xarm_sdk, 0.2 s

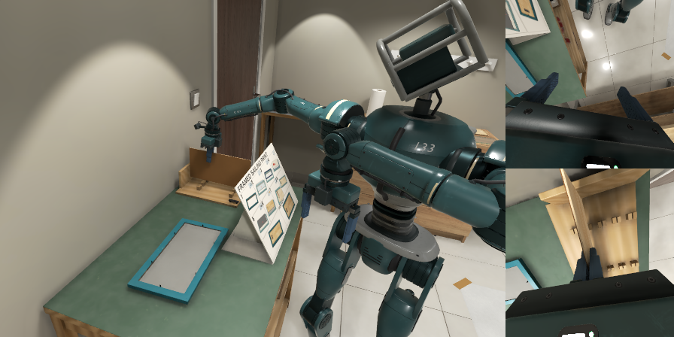R 179 -754 156, 5 -9 -99, -88 -47 0, 2. L 351 -31 310, 0 0 -100, 0 100 0, 110. Base. Camera 891 263 744, -62 -64 -45, -74 67 6
right.set_servo_cartesian([178.9, -754.0, 155.9, -179.9, -5.8, -62.1])
right.set_gripper_position(18)
left.set_servo_cartesian([350.9, -30.7, 309.7, 180.0, 0.0, -180.0])
left.set_gripper_position(850)
base.move(0.0, 0.0, 0.0)

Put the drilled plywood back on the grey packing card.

right.set_servo_cartesian([191.4, -745.2, 162.2, -179.9, -5.5, -70.7])
right.set_gripper_position(0)
left.set_servo_cartesian([350.9, -30.6, 309.6, 180.0, 0.0, -180.0])
base.move(0.0, 0.1, 0.0)
